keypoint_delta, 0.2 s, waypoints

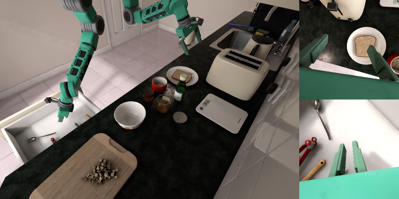R -496 745 518, -48 87 -14, -29 0 96, 18. L 256 432 811, 50 87 -6, -66 33 -67, 104. Base. Camera 784, 2 73 68, 100 -2 0

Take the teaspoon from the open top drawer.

R496501492499500501499500501 L500500500 B500499500
